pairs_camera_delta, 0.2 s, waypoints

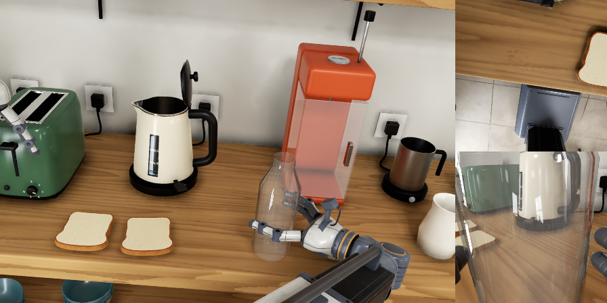R 97 125 915, -78 -32 54, 62 -34 70, 106, tips 0 -62 145, 12 61 147, -12 60 147. L -453 -8 844, -8 87 49, 99 3 11, 126, tips 0 75 145, 12 -74 147, -12 -74 147. Camera 651, 8 -87 -49

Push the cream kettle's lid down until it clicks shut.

R: position x=+0 y=-8 z=-5 grip=+1 thumb thumb_x=+0 thumb_y=+0 thumb_z=+0 index index_x=+0 index_y=+0 index_z=+1 middle middle_x=+0 middle_y=+0 middle_z=+0 | L: position x=+0 y=+0 z=+0
